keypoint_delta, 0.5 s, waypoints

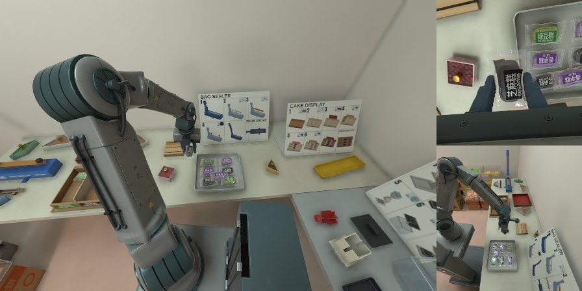R -135 564 516, -3 100 0, 100 3 0, 38. Base. Head -86 46. Camera 723, 0 72 70, 100 0 0

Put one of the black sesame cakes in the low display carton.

R360500473497496535476503488 E503500
